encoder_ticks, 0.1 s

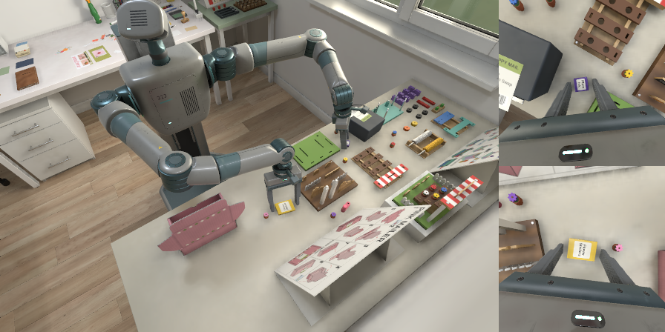R joints 91 -9 -99 74 -102 84 -79, 636 164 17, 25 -8 -97, -29 -96 0, 92. L joints 84 82 -90 108 -107 78 -114, 529 587 17, 20 16 -97, 62 -79 0, 52. Torso joints 550. Base. Camera 1015 -170 941, -53 28 -80, 53 85 -6
3083,1951,920,2886,893,3002,1144,92,3000,2986,1023,3279,834,2936,751,52,550,0,0,2048

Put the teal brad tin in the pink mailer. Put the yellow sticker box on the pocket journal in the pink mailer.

3083,1950,920,2884,893,3003,1142,58,2999,2987,1023,3278,835,2934,743,22,550,0,0,2048
